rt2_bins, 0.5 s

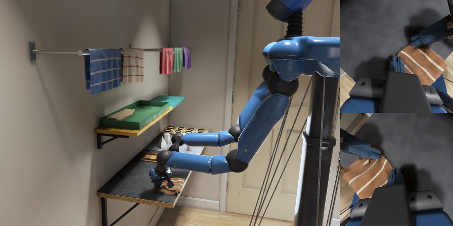R 612 7 780, 28 45 -85, 81 -59 -5, 4. L 610 94 781, 29 -46 -84, -80 -59 5, 2. Base. Camera 212 1439 1468, 24 -95 -22, -97 -25 2

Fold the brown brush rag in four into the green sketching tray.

0 128 129 128 128 128 128 238 131 130 130 128 130 132 232 128 128 128
